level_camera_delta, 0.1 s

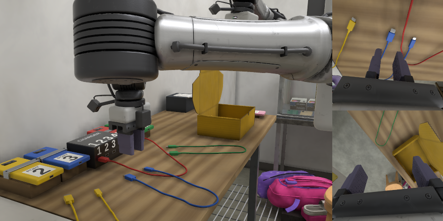R 214 16 976, -19 97 -13, -57 0 82, 94. L -84 241 700, 0 100 0, 54 0 84, 26. Base. Camera 330, 0 21 98, 100 1 0

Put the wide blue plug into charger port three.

R500500500 L500515501500507500500 B500500500
